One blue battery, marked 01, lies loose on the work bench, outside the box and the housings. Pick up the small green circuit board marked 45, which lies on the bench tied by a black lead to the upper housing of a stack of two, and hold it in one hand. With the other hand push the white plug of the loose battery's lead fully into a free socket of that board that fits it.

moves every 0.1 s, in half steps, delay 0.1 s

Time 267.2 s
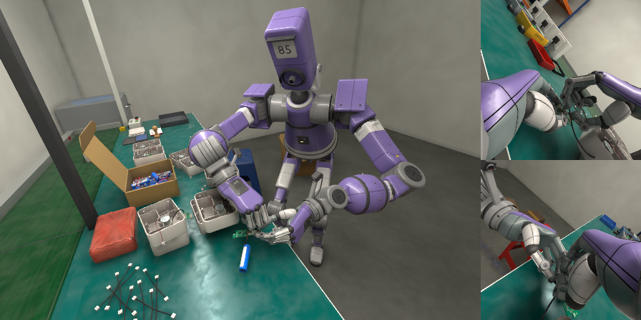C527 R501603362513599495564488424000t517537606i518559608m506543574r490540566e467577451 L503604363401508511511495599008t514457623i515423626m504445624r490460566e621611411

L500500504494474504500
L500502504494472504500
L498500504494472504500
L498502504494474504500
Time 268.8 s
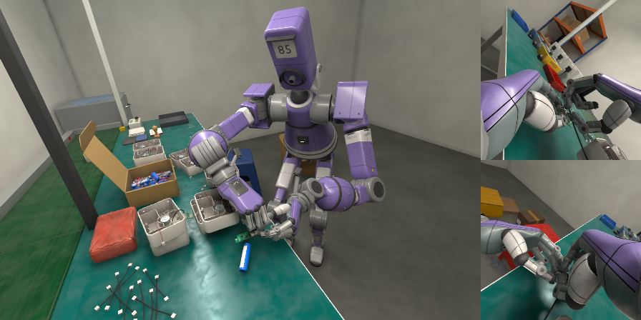C527 R500603362513599495564488424000t517537606i518559608m506543574r490540566e467577451 L503604364403502476476502597008t514457623i515423626m504445624r490460566e606631429

hold
hold
hold
R502500500
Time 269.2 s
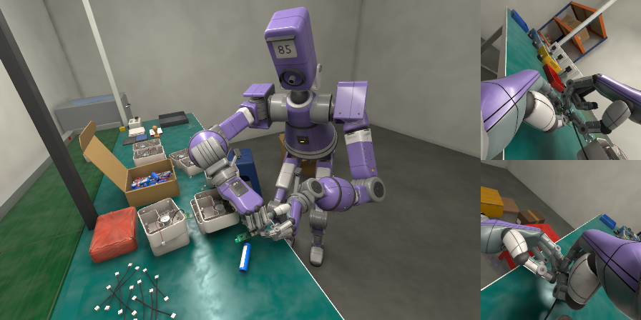C527 R500604362513599495564488424000t517537606i518559608m506543574r490540566e467577451 L503604364403502476476502597008t514457623i515423626m504445624r490460566e606631429

R504500502
hold
hold
R500500500
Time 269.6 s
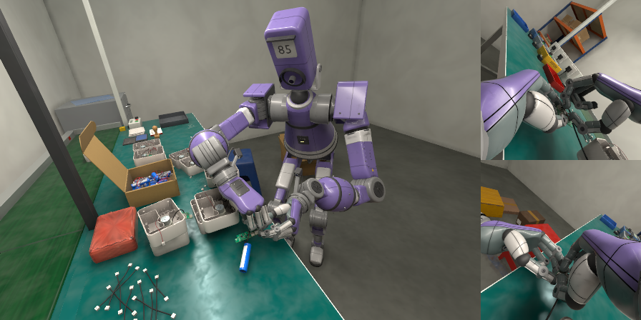C527 R501604362513599495564488424000t517537606i518559608m506543574r490540566e467577451 L503604364403502476476502597008t514457623i515423626m504445624r490460566e606631429

hold
hold
hold
R502500500 L500500498500506500500
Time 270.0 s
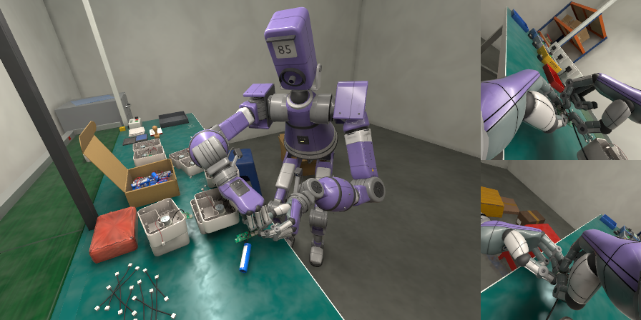C527 R501604362513599495564488424000t517537606i518559608m506543574r490540566e467577451 L503604364403502476476502597008t514457623i515423626m504445624r490460566e606631429

L500500498502514498500
R502500500500498500500 L502500498504518498500
L502498496504518498500
R502500500500498500500 L502498496504518498500
